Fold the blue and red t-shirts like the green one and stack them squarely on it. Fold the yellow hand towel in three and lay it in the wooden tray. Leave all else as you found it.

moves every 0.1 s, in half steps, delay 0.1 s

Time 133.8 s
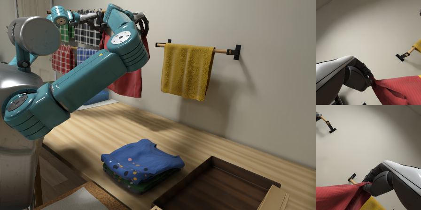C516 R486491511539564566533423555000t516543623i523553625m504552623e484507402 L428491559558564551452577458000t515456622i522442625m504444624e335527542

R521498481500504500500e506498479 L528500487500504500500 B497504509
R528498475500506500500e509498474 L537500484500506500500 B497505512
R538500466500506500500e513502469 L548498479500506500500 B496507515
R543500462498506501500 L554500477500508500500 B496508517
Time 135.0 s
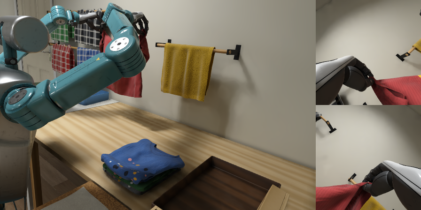C516 R486491511539564566533423555000t516543623i523553625m504552623e483511404 L427491558558564551452577458000t515456622i522442625m504444624e328519541

R539498465500506500500 L548500479500506500500 B496507516
R533500471500506500500 L542500481500506500500 B496506513
R527500477 L535500485 B497505510
R516500485500502500500 L522500491500504500500 B498503507
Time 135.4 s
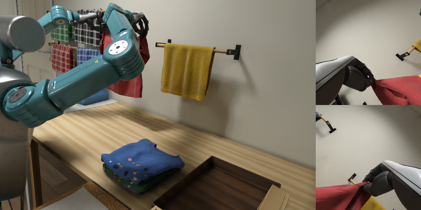C516 R486491511539564566533423555000t516543623i523553625m504552623e481513405 L427491558557564550452577458000t515456622i522442625m504444624e326517540

R510500493 L511500496 B499502504
R505500496 L505498496
hold
hold
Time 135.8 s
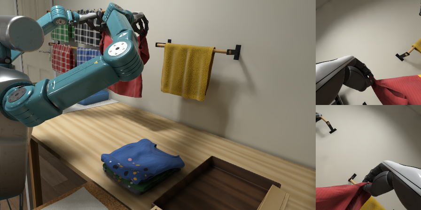C516 R486491511539564566532423555000t516543623i523553625m504552623e481514405 L427491559558565550451576458000t515456622i522442625m504444624e326516539

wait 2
L500500500
R500500500
R500502500 L500502500
Re499496498 Le498498501
Re501492496 Le496494499
